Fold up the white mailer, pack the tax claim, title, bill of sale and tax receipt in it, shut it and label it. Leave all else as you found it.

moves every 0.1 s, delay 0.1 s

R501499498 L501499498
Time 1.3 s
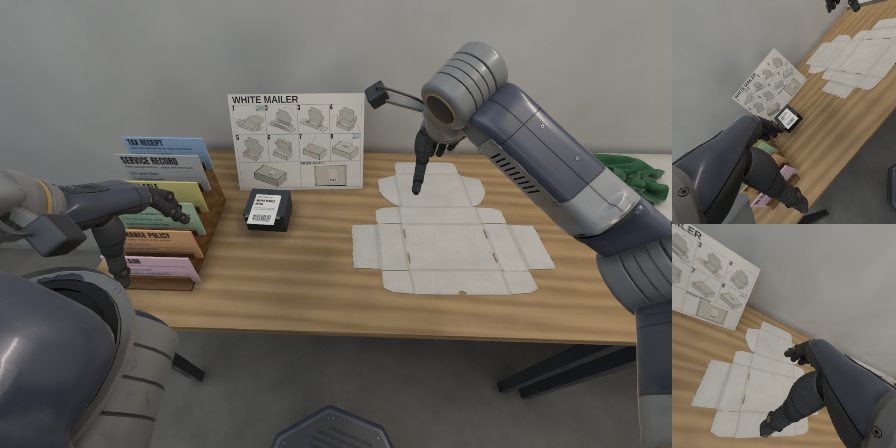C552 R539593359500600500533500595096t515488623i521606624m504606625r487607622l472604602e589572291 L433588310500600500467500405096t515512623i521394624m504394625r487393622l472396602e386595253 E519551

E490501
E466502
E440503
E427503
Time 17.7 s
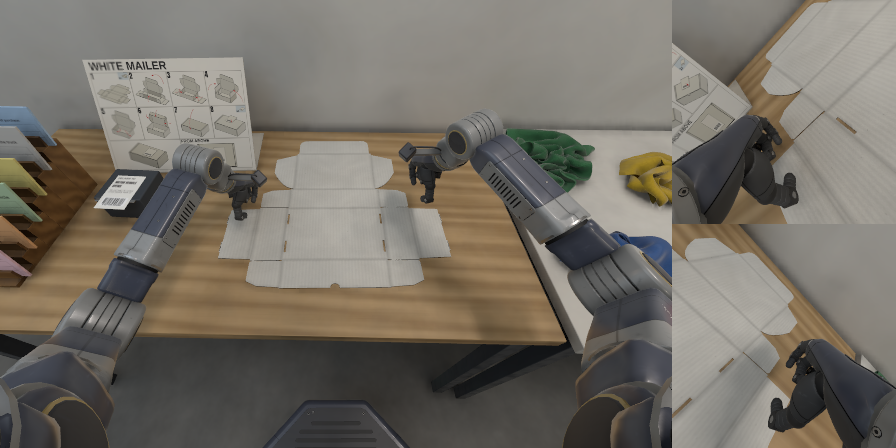C553 R552636377502599486482514597032t516515615i515581617m506544574r490540566l478539559e596596293 L441646376497599486484486402033t515486611i515421612m506456574r490460566l479461560e410611287 E500552

R505537500t500505496i501493496m500500499r500500499e497513493 Lt501499498i501500498m500501500r500500501l500499500
R501521499t500499498i500501499m500500499r501500500 Lt501497499i500502500m500500499r500500499l500500499
R500508499t500500501i500500499m500499500 Lt500504500i500497499m500500501r500500501l500500501
Rt500505500i501494497m500500498r500500498l501500499 Lt500499500i501503497m500500499r500500499l501500500
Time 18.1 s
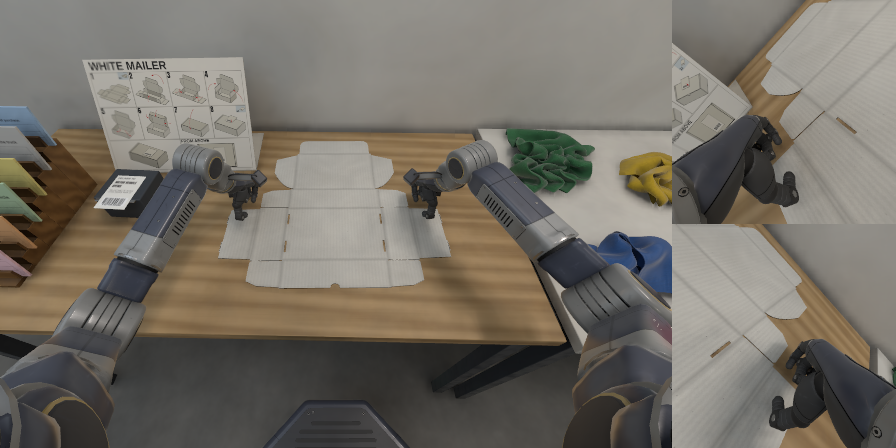C553 R553647377502599486482514597031t516515611i515579612m506544573r490540566l478539559e595599290 L441646376497599486484486402027t516483610i516424610m506457573r490460565l479461559e410611287 E500552

R499499499t500500497i500500498m500500501r499500500l501500501 Lt500496500i501505497m500500497r500500497l500500498
Rt500503498i500498499m500500499r499500500l501500500 Lt500503500i499497500m500500499r500500499l501500500
Rt500496500i500503499m500500502r500500501l500500501 Lt500503498i499495501m500500502r500500502l500500501
Rt500496500i500503499m500500501r500500501 Lr500500502
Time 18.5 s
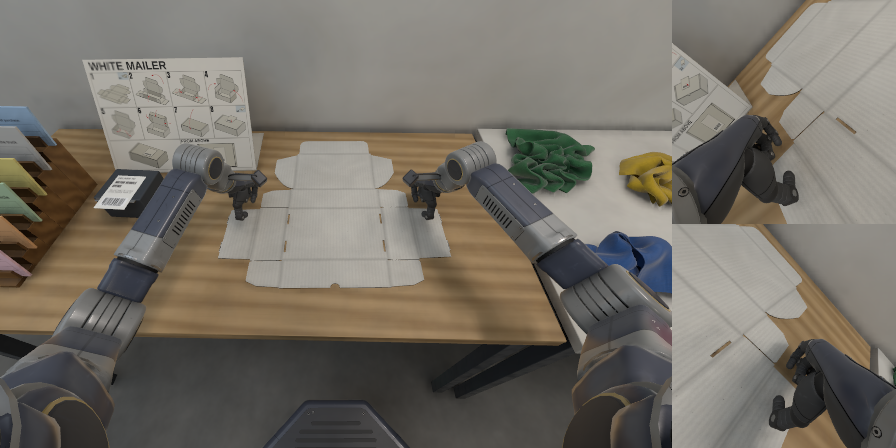C553 R553647377502599486482514597027t516517609i516576609m506543573r490540565l479539559e595600290 L441646376497599486484486402030t515484609i516423608m506457573r490460565l479461558e410611287 E500552

Rt500498498i500503499 Ll500500501
R500498498 L499500499
hold
hold
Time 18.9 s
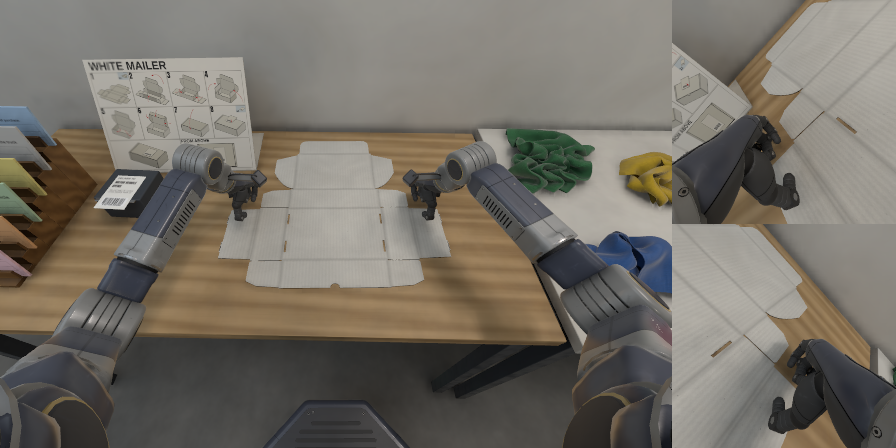C553 R553647377502599486482514597031t516515608i516579608m506543574r490540566l479539560e595600290 L441647376497599486484486402031t515485608i516421608m506457574r490460566l479461559e410611287 E500552

R500504499 L500504499
R500509499 L500509499
R500511499 L500511499
R499510499 L501509499
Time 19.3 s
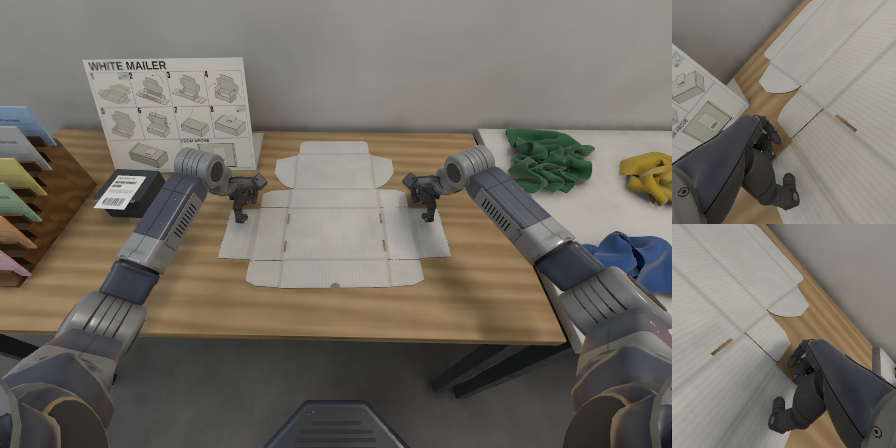C553 R553649377502599486482514597031t516515608i516579608m506543574r490540566l479539560e595601290 L441649376498599486484486402031t515485608i516421608m506457574r490460566l479461559e410612286 E500552

R496505496 L504505496
R494501493 L506501493
R496500494 L504500494
hold
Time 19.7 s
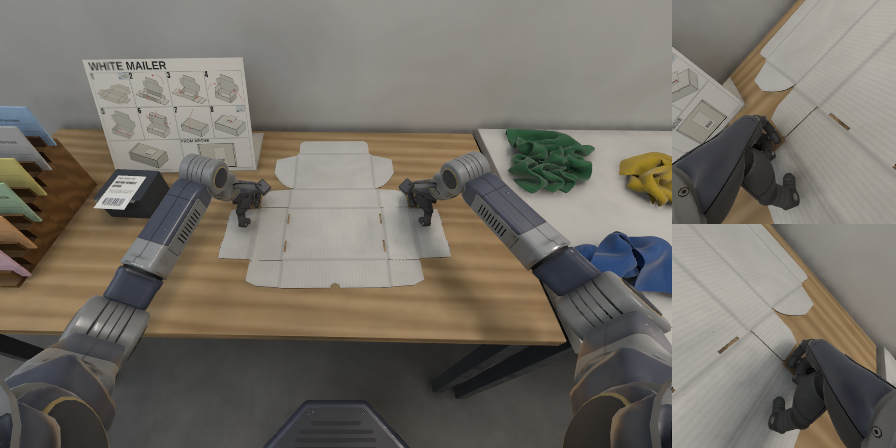C553 R551651376502599486482514597031t516515608i516579608m506543574r490540566l479539560e594602289 L442651375497599486484486402031t515485608i516421608m506457574r490460566l479461559e411614285 E500552

hold
hold
B497502500
B488507498
B475515497
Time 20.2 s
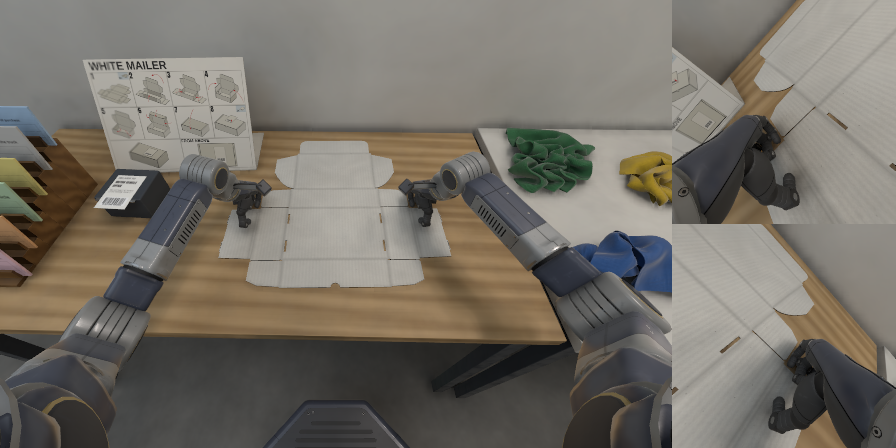C553 R551651375502599486482514597031t516515608i516579607m506543574r490540566l479539560e594603289 L442651374497599486484486402031t515485608i516421608m506457574r490460566l479461559e411614285 E500552

B463523495
R496499494500499499500i499500502 B455528494
Li500500501 B452529494
B453528495
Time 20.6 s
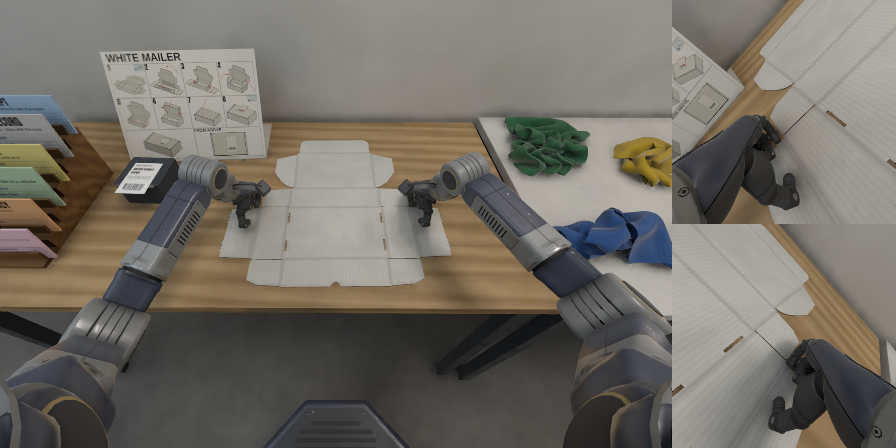C553 R551651375503599487482513597031t516515608i515580609m506543574r490540566l479539560e595603289 L442651374498599486484486402031t515485608i516421608m506457574r490460566l479461559e412614285 E500552

Ri500499500 B458526495
B466521495
B478513497
B491505499
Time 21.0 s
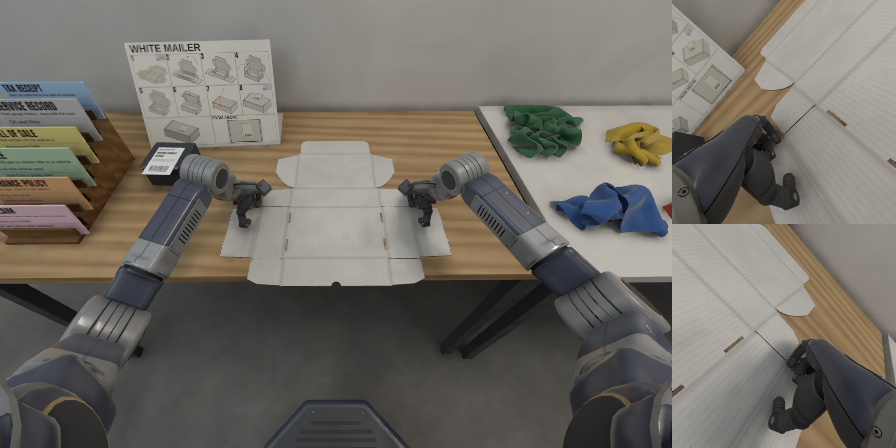C553 R552651376503599487482514597031t516515608i516579609m506543574r490540566l479539560e595603292 L443651375498599487484486402031t515485608i516421609m506457574r490460566l479461559e413614287 E500552

hold
hold
Ri500501500 Li500499500
hold
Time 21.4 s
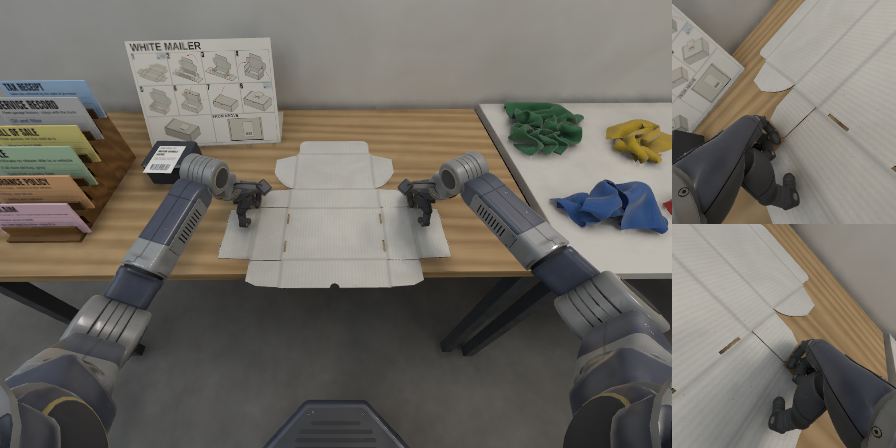C553 R551652376502599487481514597029t516515608i516576608m506543574r490540566l479539560e594602289 L442651375497599486484486402030t515485608i516423608m506457574r490460566l479461559e411614285 E500552

Ri499503501
hold
hold
R503491503503490502500 L497491503503510498500
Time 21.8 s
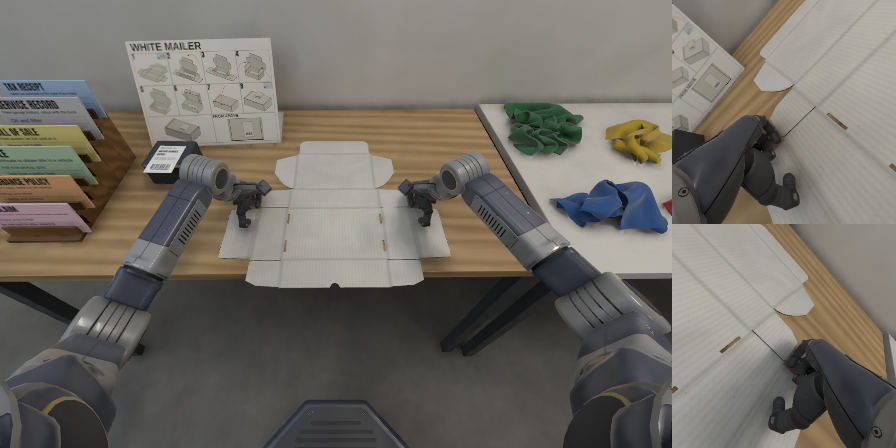C553 R551651376502599487482514597031t515515608i516579608m506543574r490540566l479539560e594603289 L442651375498599486484486402031t515485608i516421608m506457574r490460566l479461559e411614285 E500552

R504484507506480504500 L495484507506520496500
R501485511507477504500 L498485511507523496500
R496491514506476504500 L505491514506524496500
R492495518506476505500i500499499 L508495518506524495500
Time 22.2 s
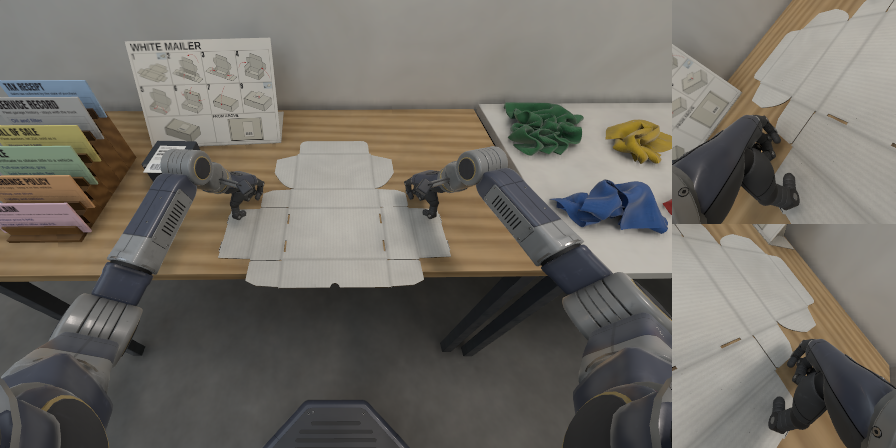C553 R552646380500600495455505589031t516515608i516579609m506543574r490540566l479539560e596601289 L442646379500600495457495410031t515485608i516421608m506457574r490460566l479461559e409612285 E500552

R490498520507476505500 L510498519507524495500
R489499519507476504500 L510499519507524496500
R490499518507477504500 L510499518507523496500
R491501514507479504500 L508501515506521496500
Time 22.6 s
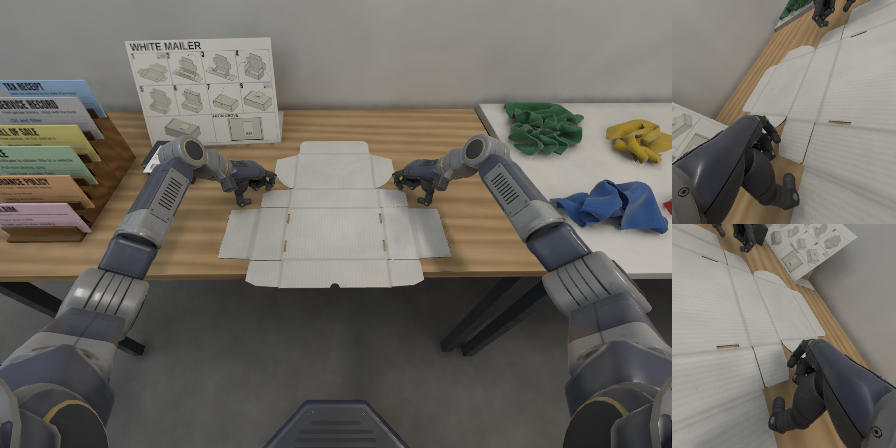C553 R546646390492600504423492564030t516515608i516578608m506543574r490540566l479539560e587598298 L447646389507600504425508434031t515485608i516421608m506457574r490460566l479461559e413604296 E500552

R494504510506481503500 L506504510505519496500
R497503505503488502500 L503503505504511498500
hold
R500499498
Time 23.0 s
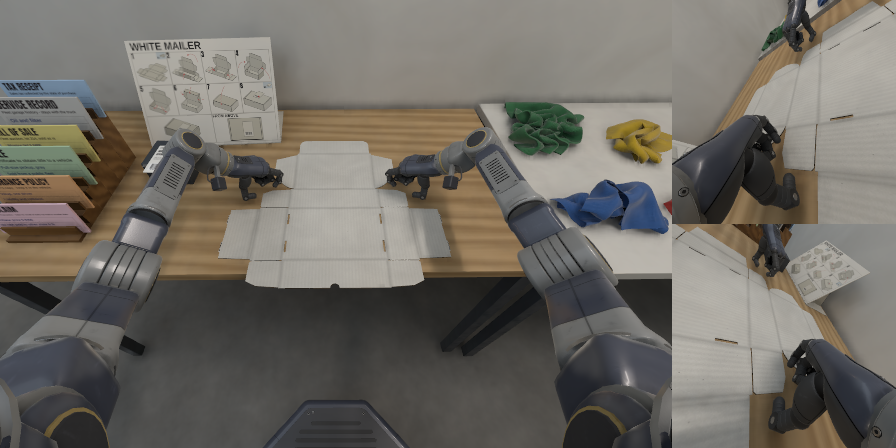C553 R544647393487599506414486548030t516515608i516578608m506543574r490540566l479539560e581595303 L449647392512599507415514449031t515485608i516421608m506457574r490460566l479461559e417600301 E500552

L500499498500500500500
hold
hold
hold
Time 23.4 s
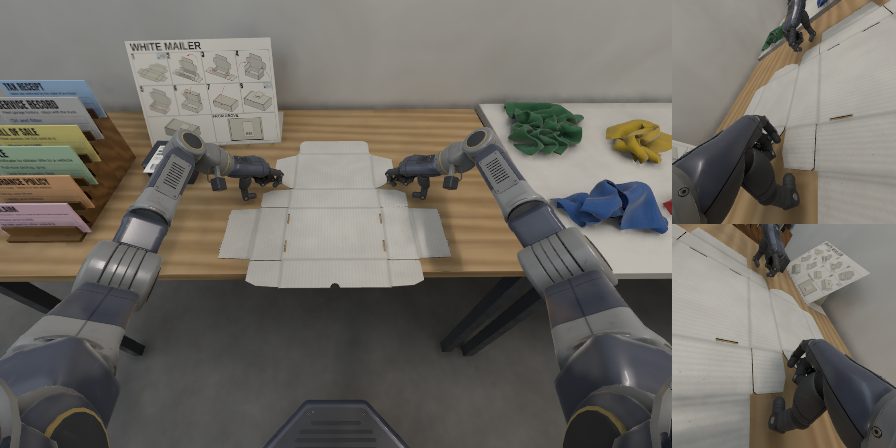C553 R544647393488599507414486548030t516515608i516578608m506543574r490540566l479539560e581595303 L449647392512599507415514449031t515485608i516421608m506457574r490460566l479461559e417600301 E500552

hold
R500499498 Le498496502
Le495493502
Le494491502
